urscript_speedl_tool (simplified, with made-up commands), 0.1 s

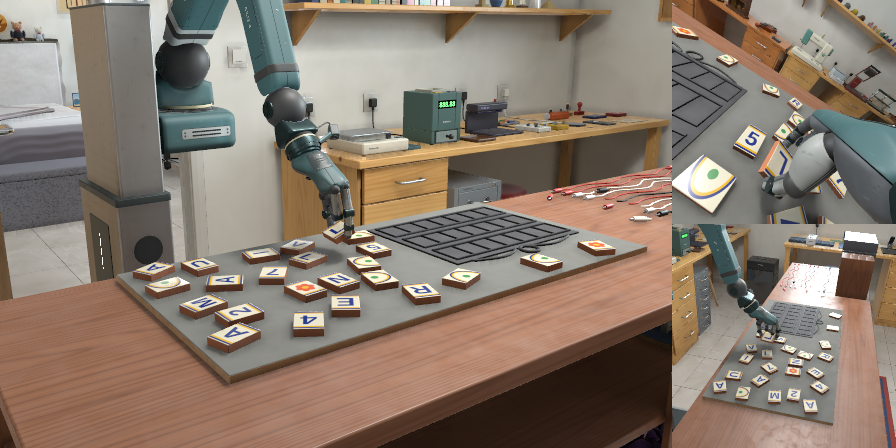R 4 323 1141, 17 98 5, 44 -2 -90, 33, tips 15 14 124, 15 79 125, 6 44 63. Base. Camera 384, 0 27 96, 100 1 0

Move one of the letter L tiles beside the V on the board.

speedl(in_tool([-0.041, -0.049, 0.011, 0.02, 0.17, 0.25]), a=5)
rq_move(207)
set_thumb([0.000, 0.000, 0.000])
set_index([0.000, 0.000, 0.000])
set_middle([0.000, 0.000, 0.000])
set_base([0.000, 0.000, 0.00])
